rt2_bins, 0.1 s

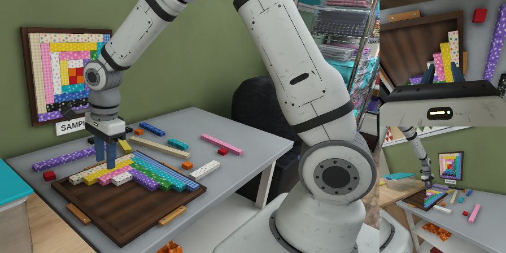R 536 172 61, 0 0 -100, 100 2 0, 40. Base. Camera -43 513 434, 61 -70 -37, -72 -69 9

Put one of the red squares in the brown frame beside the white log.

0 141 142 127 128 128 124 162 128 128 128
